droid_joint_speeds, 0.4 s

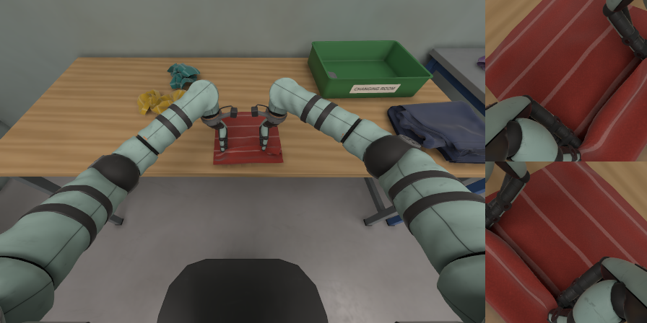R joints 70 29 -54 66 103 -103 73, 540 -73 27, -61 6 -79, 79 15 -60, 0, tips 15 33 104, 16 44 106, 4 43 105. L joints 63 21 -37 66 93 -117 79, 536 65 25, -61 -9 -78, -79 10 61, 0, tips 10 -35 104, 18 -44 106, 4 -39 104. Torso joints 224. Base. Head 0 48. Camera 149 0 534, 55 0 -84, 0 -100 0

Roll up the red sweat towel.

[-0.01, 0.05, -0.01, 0.12, 0.03, -0.03, 0.08, 0.67, -0.007, -0.075, 0.018, 0.005, 0.074, 0.012, 0.000, 0.051, 0.007, -0.03, 0.05, -0.01, 0.13, 0.07, -0.06, 0.10, 0.67, -0.002, 0.084, 0.018, 0.005, -0.073, 0.012, -0.003, -0.054, 0.008, 0.000, 0.000, 0.000, 0.000, 0.00, 0.00]
